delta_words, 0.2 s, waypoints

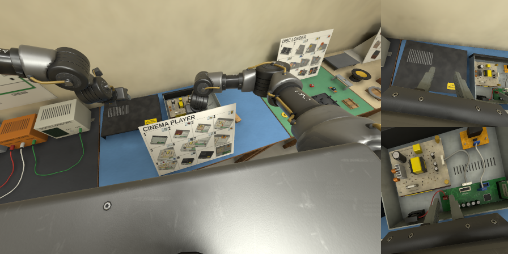R 19 634 442, -9 94 33, 96 0 27, 24. L -322 466 409, -9 82 57, 99 0 17, 46. Base. Camera 701, 0 88 48, 100 0 0

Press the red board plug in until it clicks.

R left 1 down 20 away 6 tipaway 0 L right 0 B500500500
